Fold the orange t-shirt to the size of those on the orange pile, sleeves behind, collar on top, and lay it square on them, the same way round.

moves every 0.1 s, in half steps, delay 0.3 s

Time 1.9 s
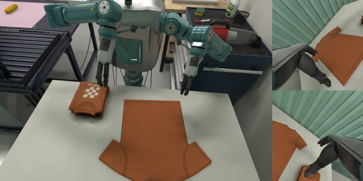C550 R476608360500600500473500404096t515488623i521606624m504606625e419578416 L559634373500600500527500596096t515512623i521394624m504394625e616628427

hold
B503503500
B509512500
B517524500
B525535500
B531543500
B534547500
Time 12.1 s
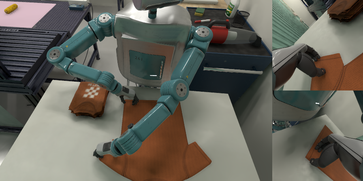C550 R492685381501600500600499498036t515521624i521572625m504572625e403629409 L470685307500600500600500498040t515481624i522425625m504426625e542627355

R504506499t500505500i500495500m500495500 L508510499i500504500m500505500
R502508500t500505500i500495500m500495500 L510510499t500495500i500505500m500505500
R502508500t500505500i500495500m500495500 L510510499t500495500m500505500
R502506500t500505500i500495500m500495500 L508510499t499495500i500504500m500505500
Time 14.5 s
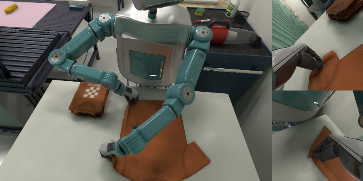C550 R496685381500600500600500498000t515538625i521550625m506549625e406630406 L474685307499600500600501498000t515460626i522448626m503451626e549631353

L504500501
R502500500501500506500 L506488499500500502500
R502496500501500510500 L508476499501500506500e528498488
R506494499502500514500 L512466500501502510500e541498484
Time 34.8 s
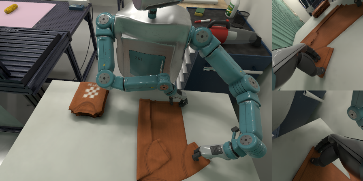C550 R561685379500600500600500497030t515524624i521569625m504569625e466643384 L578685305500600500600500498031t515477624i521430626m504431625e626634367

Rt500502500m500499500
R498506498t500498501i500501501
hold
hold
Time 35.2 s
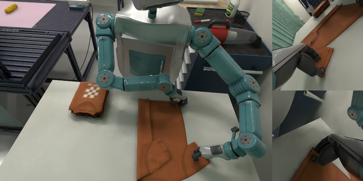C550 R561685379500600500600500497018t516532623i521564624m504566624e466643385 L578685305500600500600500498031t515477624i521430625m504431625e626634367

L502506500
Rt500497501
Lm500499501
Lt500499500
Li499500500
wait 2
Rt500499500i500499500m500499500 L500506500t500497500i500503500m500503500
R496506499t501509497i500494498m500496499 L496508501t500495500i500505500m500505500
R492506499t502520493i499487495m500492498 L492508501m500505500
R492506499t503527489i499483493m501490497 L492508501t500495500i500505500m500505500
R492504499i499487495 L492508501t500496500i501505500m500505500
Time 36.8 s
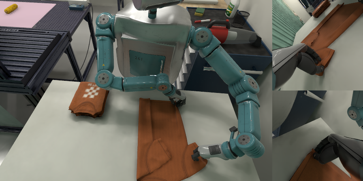C550 R559686379500600500600500497000t516543620i520557623m505557622e464644385 L576685305500600500600500498017t515470624i521438625m504439625e625635366

R492508499t502519491i497483493m500494498 L490508501t501495500i500504500m500504500
R490508499t503520491 L490508501t501495500i500504500m500504500
Ri499482492 Lt500495500i500504501m500504501
Ri501481492m501494497 L498510502t500494500i500504500m500504500
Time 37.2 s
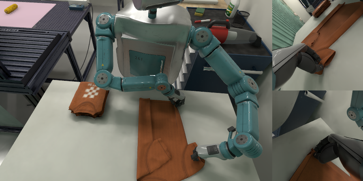C550 R558685379500600500600500497000t516544620i522556624m504555623e463644385 L574685305500600500600500498007t515466625i521444625m504444625e625635366

R498506498t505521490 Lt500497499i500505499m500505500
L500510502t501491497i499505498m500503499
R498508500m500493497 Lt502479492i498513495m500507497
L500508502t504467485i498520490m501509494
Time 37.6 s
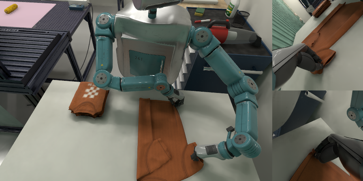C550 R557685379500600500600500497000t514545621i520557624m504555623e462644385 L573685305500600500600500498000t515463625i521449626m504449626e624635366

Ri498480491m500492497 Lt505464483i498522489m501511494
Lm501510494
Rt503522489
Ri496482492m501493497
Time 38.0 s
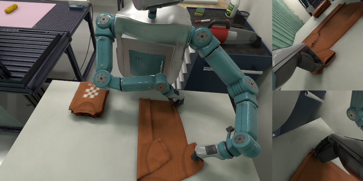C550 R557685379500600500600500497000t515545621i522556624m504554623e462644385 L573685305500600500600500498000t514463625i520450625m505451625e624635366

hold
Ri497481492
Rt507523489i502480491 L502508500i497522489
Rm501492496
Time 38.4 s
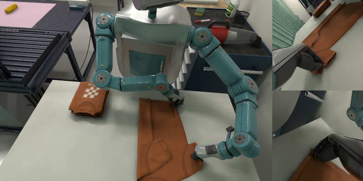C550 R557685379500600500600500497000t513545621i519555624m504553624e462644385 L573685305500600500600500498000t515462625i522451625m506450625e624635366

hold
Rm501491496 Lm499512494
hold
hold
Rt505524488 Lt504465483m497511494
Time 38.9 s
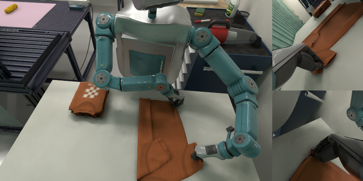C550 R557685379500600500600500497000t514544622i522554625m504554624e462644385 L573685305500600500600500498000t515461625i521451625m506450625e624635366

hold
hold
Lm500512494
hold
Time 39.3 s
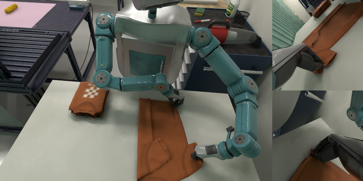C550 R557685379500600500600500497000t514545622i522554625m504554624e462644385 L573685305500600500600500498000t515462625i521451625m508450626e624635366

hold
Lt505465483i497523488
hold
hold
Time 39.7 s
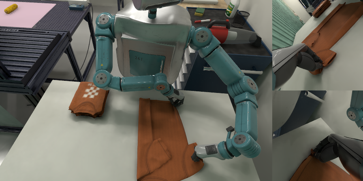C550 R557685379500600500600500497000t514545622i522554625m504554625e462644385 L573685305500600500600500498000t514461625i521451625m502452625e624635366

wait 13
R498508498 L500504500
R498506498502500500500 L500502500
R498504498502500498500 L498496500501500496500
R498502500500500498500 L498490502
R498498500499500496500 L496482501501500494500
R496496499499500494500m500490495 L494478499501500494500
R494492499501500494500 L488472498499500492500
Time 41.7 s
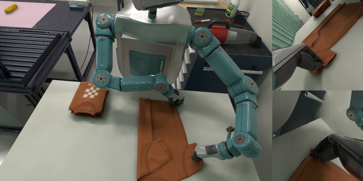C550 R557685379501600501600499498000t514545622i522554625m504554625e461644385 L573685305500600500600500498000t514460625i522450625m502452625e624635365

R494488501501500492500 L484468500499500490500
R492486501499500490500i497480491 L478464501499500490500
R488486500499500490500 L471464502502500488500
R486486500499500490500 L464464501500500488500
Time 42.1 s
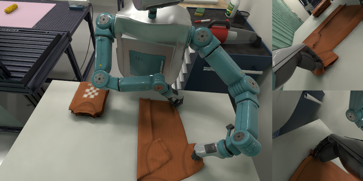C550 R556684379504600500600496497000t513545622i522554625m503554625e459645385 L572680305506600500600494498000t514460625i522450625m502452625e624633364

R486486502499500490500 L460466500500500488500
R484488502499500490500 L455470503500500488500
R482490499501500490500 L449472503500500488500
R480490499501500490500 L445476502500500488500
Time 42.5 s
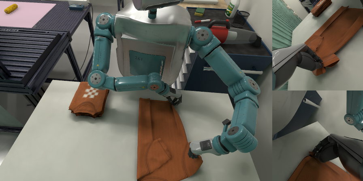C550 R554681379512599500599488497000t513545622i523553625m503554625e454646386 L566672305514599500599486498000t514460625i522450625m502452625e620631360

R478492501499500490500 L445480502500500488500
R477494503499500490500 L443484502500500488500
R478496501499500490500 L441490501500500488500
R478498501499500490500 L439496503500500486500
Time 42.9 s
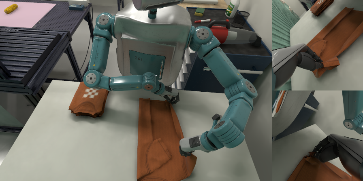C550 R551679379519598500598481497000t513545622i523553625m503554625e448647388 L556666306523597500597477498000t514460625i522450625m502452625e613629355

R478498501500500488500 L439500503500500488500
R480500501500500488500 L441504503500500488500
R480502501501500490500 L445510502498500488500
R480504501501500490500 L447516502498502488500
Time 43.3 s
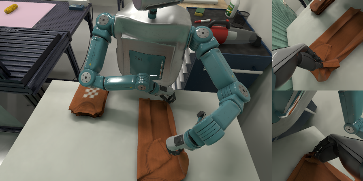C550 R546677379526597499596474498000t513545622i523552625m503554625e441649392 L545664306532595500595468498000t514460625i522450626m502452625e602627349

R480506501499500490500 L449520503500500488500m503510494
R482508501499500490500 L451524503500500488500
R484510500499500490500 L455528501500500488500
R486512500499500490500t505525488 L464532501498500488500
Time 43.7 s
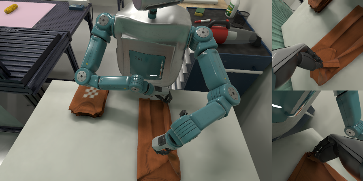C550 R542677379534594500594466497000t513545622i523552625m503554625e435650396 L533666307541591499591459498000t514460625i522450626m502452625e590627346

R488512500499500490500 L467534501498500488500m502511494
R490512501501500490500m502490495 L475534502499500490500
R492512501501500492500i496481490m502489495 L482532501499500490500
R496512501499500494500t505525487 L488528500499502492500
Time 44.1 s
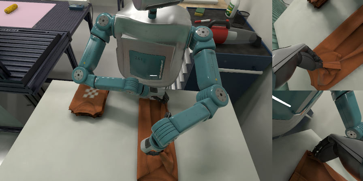C550 R539679379541591499591459498000t513545622i523552625m503554625e430652400 L524671307549587500587451498000t515460625i522450626m503452625e578627345

R498510500499500494500 L492524501499502494500
R498508500501500494500i497480490 L494522501499500494500
R498506500501500496500 L496518499
L498512500501500496500
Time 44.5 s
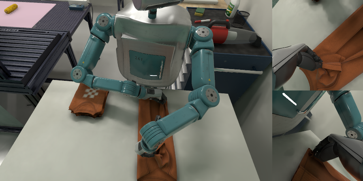C550 R538681380546589499589454497000t514546622i523553625m505554625e427653403 L520677307555584499584445498000t515460625i522450626m503452625e570628346

R500502500500500498500 L500508500
R500502500 L500504500
hold
hold
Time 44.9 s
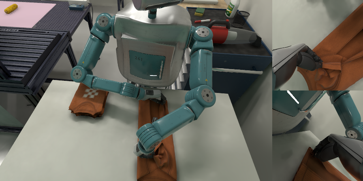C550 R537683380549587499587451498000t513545622i522553625m505554625e427654405 L519681307558581499581442498000t515460625i522450626m503452625e567628346

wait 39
R498500500 L496500501
R496500501 L492498501
R494500501 L490498501
R494500501 L488498500
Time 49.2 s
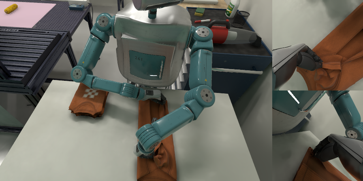C550 R537683380550587499587450497000t513545622i522553625m505554625e427654405 L519682307559581499581441498000t515459625i522450626m503452625e567629346

R494500499 L490498499
R494500499 L490498499
hold
hold
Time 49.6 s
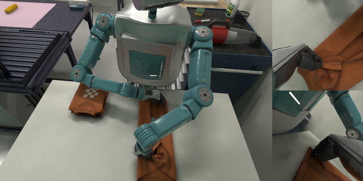C550 R536683380550587499587450497000t513545622i522553625m505554625e426654406 L517682307559581499581441498000t515460625i522450626m503452625e565628347

hold
hold
hold
R500498500t505521489i497483492m500491495 L500498502t504470486i497520490m501508495
R500496500t503505497i498496497m499501498 L500494502t502488494i499505497m501496498
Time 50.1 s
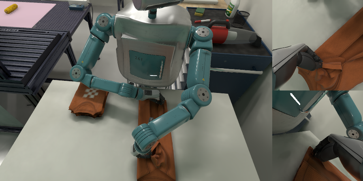C550 R536683380550587499587450498000t513545622i522553625m505554625e425654406 L516681307559581499581441498000t515460625i522450626m503452625e563628347

R500494500t502485502i499511500m499511500 L498492500t501509499i499487501m500483500
R498494500t501479502i499516500m500513500 L498492498t501517500i499482500m501484500
R498496500t502476502i499517500m500514500 L498492500t501520500i499481500m501484500
R498496500t500488501i499509500m500507500 L498492500t500512500i500489499m501490500
R500494500 L498492500t500504500i500496499m501495500
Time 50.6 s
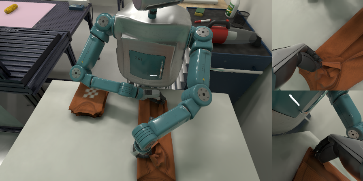C550 R536682380550587499587450498005t514539623i522558625m504561625e425654406 L516680307559581499581441498003t515462623i521444626m503442625e564627347

R498494500t500501500i500499500 L500492500
Rt500501500 Li500501500
hold
hold
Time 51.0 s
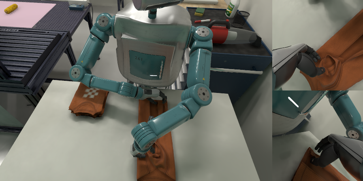C550 R535681380550587499587450497033t515523624i521571625m504570625e425653406 L516678307559581499581441498032t515477624i521430625m504430625e563626346

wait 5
R508494501500498512500 L509492497500500512500e533500493
R514490502501498522500 L519484497500500524500e564506491
R518488501500500528500 L525482494499500532500
R516490500500500530500 L523484495501500533500
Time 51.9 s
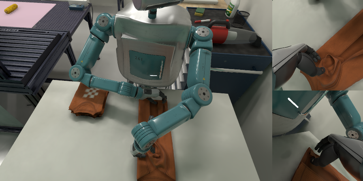C550 R535681380550587499587450497032t515523624i521570625m504570625e424653406 L516678307559581499581441498032t515477624i521430625m504430625e563626346

R512490500500500530500 L523486497502500531500
R512492500500500528500 L523490495502500531500
R512494500500500528500 L521494495501498533500
R510498499500500528500 L521496497501498533500
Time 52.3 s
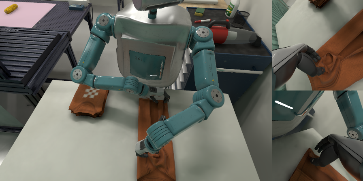C550 R538679380533594500594467498032t515523624i521570625m504570625e430649397 L519675306541591499591459497032t515477624i521430625m504430625e577629345

R508500499500500526500 L521500497500500530500
R508502501500500526500 L521504497500500530500
R508504501500500524500 L521510497502500531500
R508508501500500524500 L521514497502500531500
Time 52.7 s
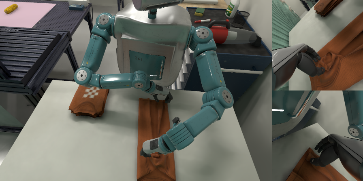C550 R539678380515599500599485498032t515523624i521570625m504570625e439644389 L522674306522598500598478498032t515477624i521430625m504430625e590633348

R506510501500500524500 L520516499502500531500
R506508501500500524500 L518516499500500528500
R506506501501500522500 L514514498500500528500
R504506501499500520500 L508510499500500526500
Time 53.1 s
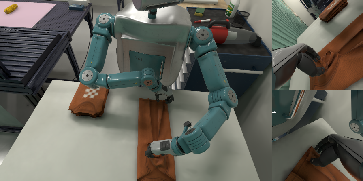C550 R540679380494600500600506498032t515523624i521570625m504570625e448639383 L526675305497600500600503498031t515477624i521430625m504430625e599639353

R500504500500500512500 L502508500500500516500
R496502501 L494506501
R488502500 L484504500
R484502500 L480504501
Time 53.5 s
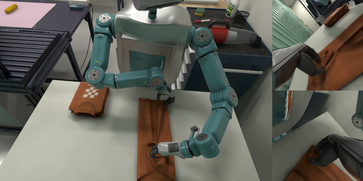C550 R540681380480598500598520498032t515523624i521570625m504570625e456635380 L528678305479598500598521498031t515477624i521430625m504430625e604644358

R482502499 L476502500500500498500
R480502501 L471502502
R476502500 L470502500
R476502500 L470502500500500498500
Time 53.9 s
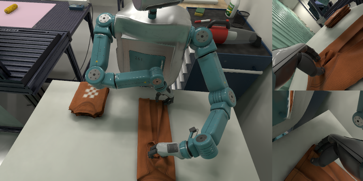C550 R538681380476597501597524498032t515523624i521570625m504570625e455635380 L526679305475597500597525498032t515477624i521430625m504430625e602645358

R478500501500500502500 L469502502
R480500501 L469502502
R482500499 L470502500500500498500
R482500499 L468502499501500496500
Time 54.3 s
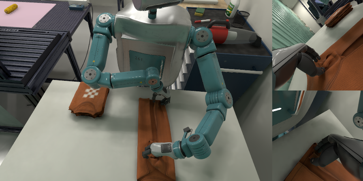C550 R534681380476597500597524498032t515523624i521570625m504570625e450635381 L520679305476597500597524498032t515477624i521430625m504430625e598645357

R480500501e479492503 L464502501499500496500
R480500501 L464504501499500496500
R482500501 L464500501
R482500501 L464502501501500496500
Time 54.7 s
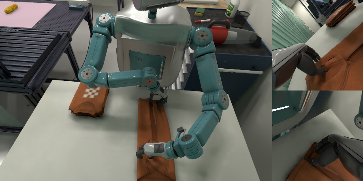C550 R530681380476597500597524498032t515523624i521570625m504570625e447635382 L513680305477597501597523498031t515477624i521430625m504430625e593645355

R482500499 L467502501
R480500499 L471500502499500496500
R482500499500498498500 L478498501499500496500
R482498499 L483498504499502496500
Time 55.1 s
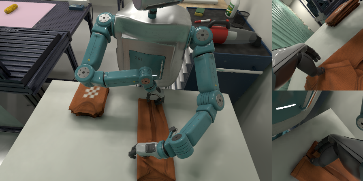C550 R525681381476597500597524498032t515523624i521570625m504570625e442634383 L506680305480598501598520498032t515477624i521430625m504430625e586644354

R482496499501496496500 L489496506499506494500
R482494497501494494500 L491490509499508494500
R482490499501492494500 L492482513499508496500
R482486499503492494500 L495478518499508496500
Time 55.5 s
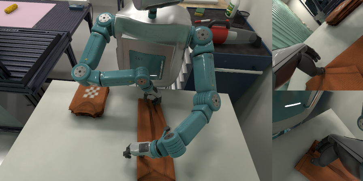C550 R522681380477597500597523499032t515523624i521570625m504570625e438634384 L501680306483599500599517497032t515477624i521430625m504430625e582643352

R484482498503492494500 L497472520499508494500e505484491
R482480495501492492500 L499470522499508494500e508482489
R482480495501492494500 L500468524501510496500
R484480496501494494500 L502468525501510496500
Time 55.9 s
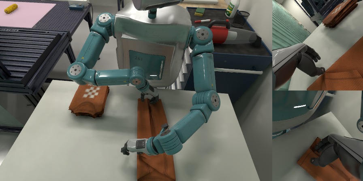C550 R518679380481598500598519504032t515523624i521570625m504570625e433633386 L499677308487599500599513491031t515477624i521430625m504430625e580641351

R490488499501496496500 L504478517
R496496499
hold
L500500500500500500500
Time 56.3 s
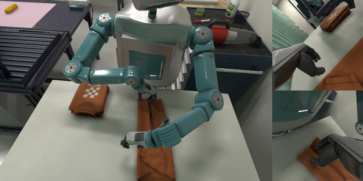C550 R515675379486599500599514509032t515523624i521570625m504570625e428632387 L500671313491600500598509484031t515477624i521430625m504430625e582638349

hold
hold
R498500500502498500500t500504500i500497500m500496500 L506498503500502500500t500496500i500504500m500504500
R494498501502496500500 L511496506500504498500
R490498502500492498500i500496500m500496500 L519494511500508498500t499500500i500499500m500499500
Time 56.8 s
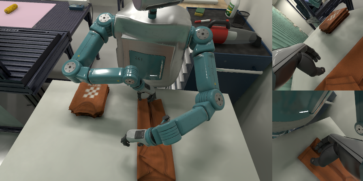C550 R514675379486599500599514510032t515523624i521570625m504570625e428632388 L500670314491600500598509484031t515477624i521430625m504430625e582638349

R487496504500490498500t501507499i500496500 L524492518498512498500t500493499i500504499m500502500
R483496506501486496500t500501500i500499500 L533490525498516498500t500499500i500501500m500501500
R479494505501482496500t500506499i500497500m500498500 L542488530500520498500t501494499i500504500
R474494508503478494500t499498500i500501500m500500501 L547488537500524498500t501486496i500509498m500505499
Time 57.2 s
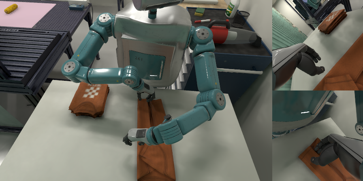C550 R513674379487599500598513513025t515527624i521567625m504567625e427631388 L502669315492600501598508481026t515474624i521433625m504433625e584637349

R473494508503476494500 L548488544501528496500t500498500i500501500m500501500
R471494508503474494500m500501500 L550488548499530496500t499505502i500497501
R471494508503474494500t500498501 L547488549499530496500m500498501
R473494508503474494500 L543490551499532494500
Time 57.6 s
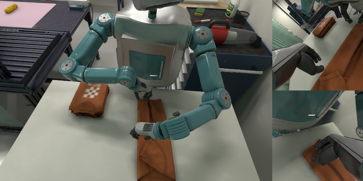C550 R509673381490600499596510526018t515531624i521564625m504565625e423631390 L510666322493600500594506467016t516467623i521438625m504435625e591638350

R474496508503472494500 L539492552501532494500t500502500i500499500
R477496507503472494500 L533496553501532496500
R481498507501472494500 L526498554501532496500
R483498506501476496500 L520498556501530496500
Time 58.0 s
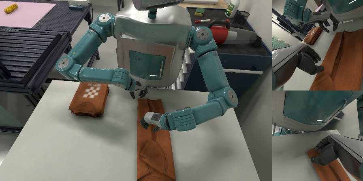C550 R503672383495600499590505543023t515528624i521566625m504566625e419631393 L520664332497600500585503447021t515471625i521435625m504435625e598637352

R483500506502480498500 L516500555501530496500
R485500504502484498500 L512504554500530498500
R489500504500486500500 L508506554500530498500
R489500506500488500500e496492499 L504508555500528500500
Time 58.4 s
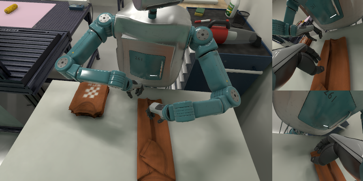C550 R499671384499600500580501560023t515528625i521566625m504566625e418631394 L526663343499600500571500430022t515472624i521435625m504434625e601638353

R489502506500488500500 L500510557500528500500
R489502504500488500500 L495514558502528500500
R491502505500488500500 L490518557502530498500
R491504505500488500500 L486520556500528500500
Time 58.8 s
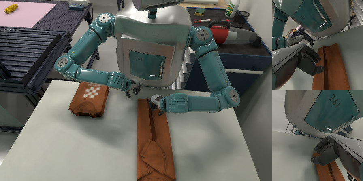C550 R496671385500600500573500569023t515528625i521566625m504566625e417630394 L528664355500600499554499416022t515472624i521435625m504434625e601639354

R493504505500488500500 L482520554500526500500
R495504503500490500500 L483518548500524500500
R497502504500492502500 L482516542502520500500
R497502504500492500500 L483514534502516500500
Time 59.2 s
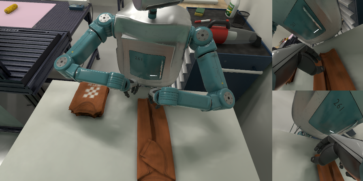C550 R494671386500600500567500574023t515528625i521566625m504566625e417630394 L527667365500600500538500407022t515472624i521435625m504434625e597643355

R500502502500494500500 L486512526500512500500e478504499
L489510519500510500500e484500498
R500502500500498500500 L492506513500506500500
R500502500500498500500
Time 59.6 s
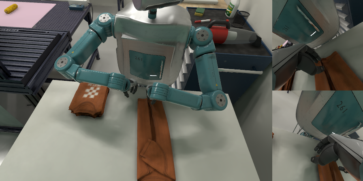C550 R493672387500600500561500579023t515528625i521566625m504566625e418630394 L523671376500600500521500402022t515472624i521435625m504434625e590646355

hold
hold
B500500501
B500500511
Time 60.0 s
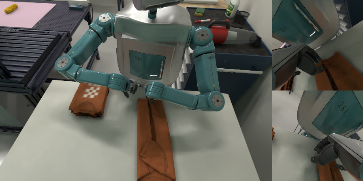C550 R493673387500600500560500580023t515528625i521566625m504566625e418630394 L521673379500600500516500401022t515472624i521435625m504434625e588646355

B500500528
B500500545
B500500555
B500500556
